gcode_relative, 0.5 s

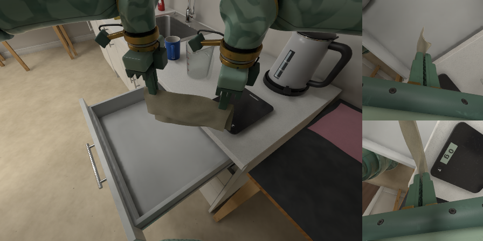R 437 -106 1067, 7 -2 -100, 95 -30 7, 3. L 492 77 1068, 5 -2 -100, 95 -29 5, 2. Base. Head 0 50. Camera 157 0 1334, 64 0 -77, 0 -100 0

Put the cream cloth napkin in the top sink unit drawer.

T1 G91 G1 X-10.0 Y16.4 Z-23.6 A-0.7 B-3.6 C-14.2 S5.0
T2 G91 G1 X33.1 Y-5.0 Z-23.6 A-1.0 B-3.7 C-14.6 S3.5
